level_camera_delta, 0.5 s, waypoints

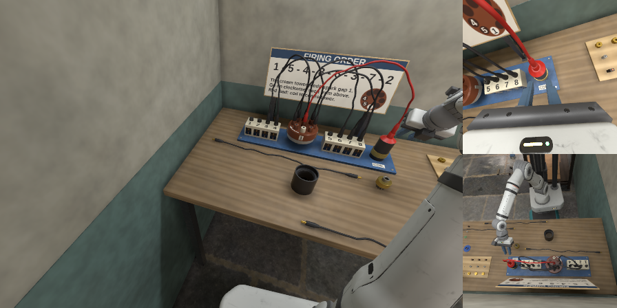R 592 422 548, 15 82 54, 89 13 -44, 25. Base. Camera 599, 0 68 73, 100 0 0

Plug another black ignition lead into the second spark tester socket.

R506536403474538549500 B500500500
